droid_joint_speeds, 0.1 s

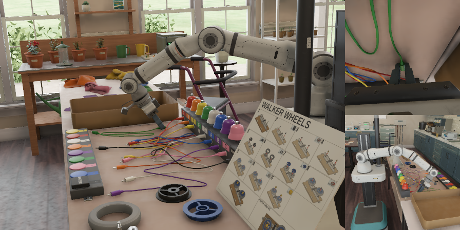R joints -63 69 53 -15 86 -25, 393 524 815, 2 -52 -85, 100 4 0, 11. Torso joints 492. Base. Camera -1252 827 1302, 95 -20 -26, -22 -97 -4

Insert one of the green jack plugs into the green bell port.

[-0.02, -0.13, 0.03, 0.01, 0.09, -0.01, 1.00, 0.000, 0.000, 0.000, 0.00]
